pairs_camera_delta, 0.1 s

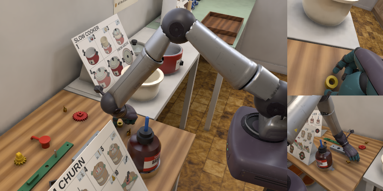R -97 113 1203, -27 67 69, 70 -36 62, 22, tips 15 21 124, 15 73 126, 6 43 74, -10 41 66, -21 39 59. Base. Camera 795, 7 -82 -56

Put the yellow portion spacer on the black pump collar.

position x=-1 y=+2 z=+2 rotation rx=+0.0 ry=+0.0 rz=+0.1 grip=+1 thumb thumb_x=+0 thumb_y=+0 thumb_z=+0 index index_x=+0 index_y=+0 index_z=+0 middle middle_x=+0 middle_y=+0 middle_z=-1 ring ring_x=+0 ring_y=+0 ring_z=-1 little little_x=+0 little_y=+0 little_z=+0 | base forward=+0 left=+0 turn_left=+0.0
